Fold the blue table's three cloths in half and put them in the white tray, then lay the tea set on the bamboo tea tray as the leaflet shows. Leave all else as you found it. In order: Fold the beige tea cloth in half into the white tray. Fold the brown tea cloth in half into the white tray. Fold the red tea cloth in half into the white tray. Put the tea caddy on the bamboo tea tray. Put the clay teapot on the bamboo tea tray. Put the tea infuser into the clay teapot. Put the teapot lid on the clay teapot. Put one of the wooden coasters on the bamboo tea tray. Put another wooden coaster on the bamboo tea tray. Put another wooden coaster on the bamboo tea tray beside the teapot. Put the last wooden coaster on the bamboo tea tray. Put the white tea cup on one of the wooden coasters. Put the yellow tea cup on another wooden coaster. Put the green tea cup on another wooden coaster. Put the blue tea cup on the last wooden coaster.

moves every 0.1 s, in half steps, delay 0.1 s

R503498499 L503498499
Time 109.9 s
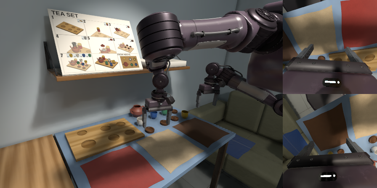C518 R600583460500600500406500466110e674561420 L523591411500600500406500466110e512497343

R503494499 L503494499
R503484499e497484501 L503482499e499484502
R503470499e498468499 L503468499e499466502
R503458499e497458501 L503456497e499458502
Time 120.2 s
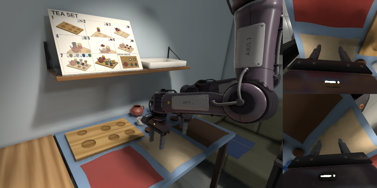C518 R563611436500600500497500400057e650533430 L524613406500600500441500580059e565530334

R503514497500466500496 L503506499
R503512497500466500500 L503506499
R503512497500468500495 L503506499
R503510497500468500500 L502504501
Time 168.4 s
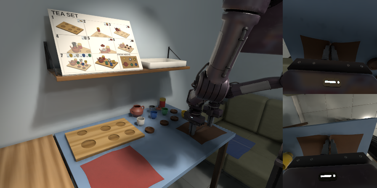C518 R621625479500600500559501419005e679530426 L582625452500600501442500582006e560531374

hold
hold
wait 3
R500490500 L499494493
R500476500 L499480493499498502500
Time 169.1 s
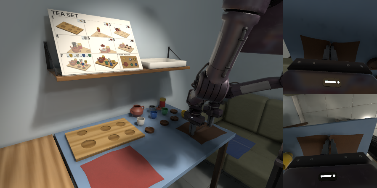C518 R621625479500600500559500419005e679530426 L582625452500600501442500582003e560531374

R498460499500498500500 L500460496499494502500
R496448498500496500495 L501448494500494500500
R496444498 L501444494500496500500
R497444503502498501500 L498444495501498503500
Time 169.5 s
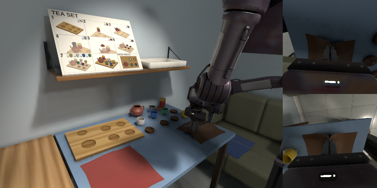C518 R621617480500600500560500420003e679530422 L582618451500600500440500580003e560532369

R495444506503500503500 L496446498503498503500
R494444508505500504500 L497446503505498504500
R491446509508500506500 L492446507506500505500
R490446508510500507500 L489446510509500509500
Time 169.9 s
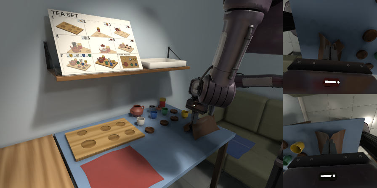C518 R620605481497600503561504421002e676530416 L581605451498600503439496579003e560533365

R488446512512500508500 L487446514511500509500
R484448515513500510500 L484448515511500509500
R484448517513500510500 L482450516511500509500
R481450518511500509500 L480450520513500510500
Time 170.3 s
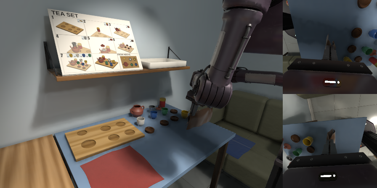C518 R617593484491599511560515421002e677529412 L579593454491599511439486578003e556532364

R476452520513500510500 L475452521513500510500
R472454522514500508500 L475454521514500508500
R478462519512500508500 L479462517512500508500
R485472513508500506500 L483474512508500506500
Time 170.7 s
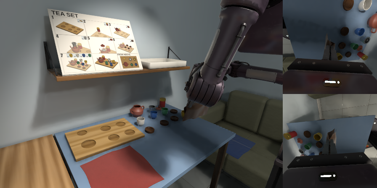C518 R612582489484597521559526423002e677529413 L573583459484597520441474576003e550531365

R493486506505500504500 L490486507505500504500
hold
hold
hold
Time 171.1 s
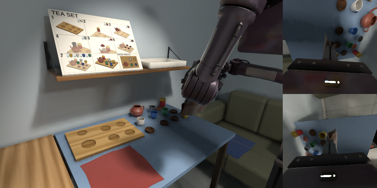C518 R610579492481595524558531424002e677529414 L571579461481595524442469575003e547530366

hold
hold
R499500497
hold
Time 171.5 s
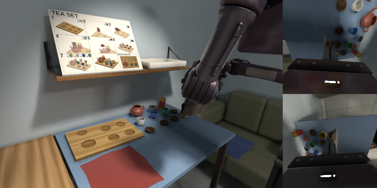C518 R610579491481595524558531424002e678529414 L571579461481595524442469575003e547530366

hold
hold
hold
hold
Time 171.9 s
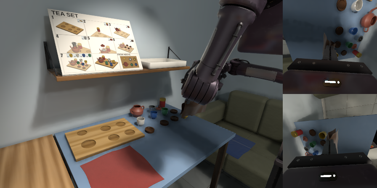C518 R609579491481595524558531424002e678529414 L571579461481595524442470575003e547530366

hold
hold
hold
hold
hold
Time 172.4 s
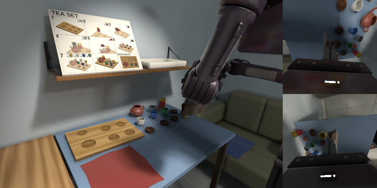C518 R609579491481595524558531424002e678529414 L571579461481595524442470575003e547530366

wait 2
R491484505504500502500 L491484505504500502500
R480466515506500505500 L480466515506500505500
R470450523510498507500 L469448525511500509500
R463436529514498508500 L460436530515500511500
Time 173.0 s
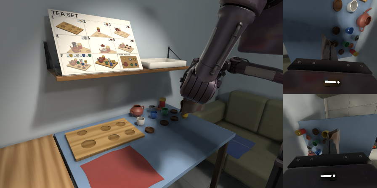C518 R607574494478594527557535425002e676530414 L569574464478594527443465574003e546530367

R460428530516500509500 L459430532515500511500
R461428528515500511500 L461428528515500511500
R462426526515500511500 L462426525515500511500
R463424523517500512500 L464424525515500511500
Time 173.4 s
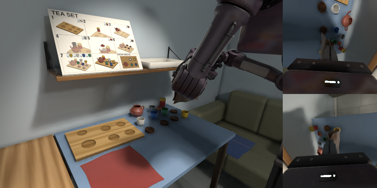C518 R598559501471588537554547430002e670532418 L559559471471588537446453570003e540528370

R466424522517500512500 L465424524515500511500
R466422522514500513500 L466424522515500511500
R464420521514500513500 L465422519517500512500
R465420519515500511500 L465420519517500512500
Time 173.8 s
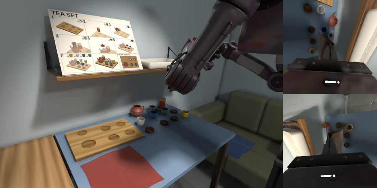C518 R590542507464581547549559436002e665533423 L552542477464581547451441564003e535525374

R468420518516500509500 L466420517515500511500
R469418519515500511500 L468420516513500510500
R470416517513500510500 L470416517511500509500
R471414515511500509500 L471414515509500509500
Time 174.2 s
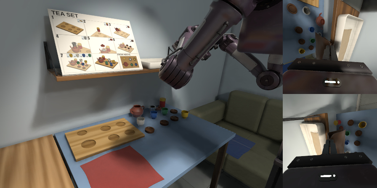C518 R582524511458572555544569443002e657533430 L544524481458572555456431557003e531521378

R470408513510500507500e433492531 L472408514509500509500
R471402511510500507500e431486537 L471404511511500509500e498484534
R471404511510500507500e436480543 L471406511510500507500e498482534
R472416514508500506500 L472414514508500506500e503482537
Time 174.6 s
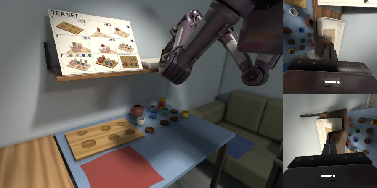C518 R575503515454565560540576449002e642531436 L537504485454565560461424552003e532519385

R472436518506500505500 L471436520506498505500
R471458526 L468458527
R463476542500500500500 L462476540
R453486555498500499500 L454488554498500499500
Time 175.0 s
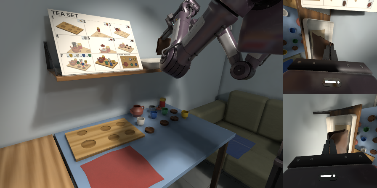C518 R568491520452562562538578451002e632526445 L530491491452562562462422549003e533515392

R447494564498500499500 L447494564497500497500
R445496567498500499500 L445496567
R447500564 L446500565500502500500
R451508559500500500500 L450506561
